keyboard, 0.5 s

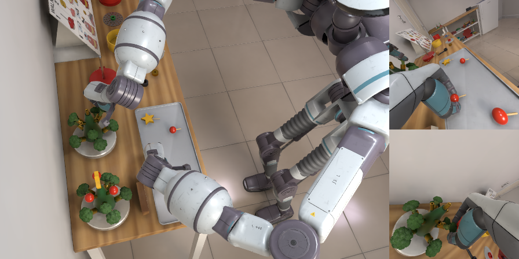R -231 1128 783, 3 98 20, -82 -9 56, 15, tips 22 32 153, 23 81 155, 9 56 79. L -27 1254 620, 10 99 3, 29 0 -96, 10, tips 22 -35 153, 24 -77 154, 9 -54 84. Base. Camera 1279, 7 85 53, 100 -8 0

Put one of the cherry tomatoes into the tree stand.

R> a5 f7 s5 thumb 0 -10 2 index -1 9 2 L> a2 r2 x10 middle 0 0 -3
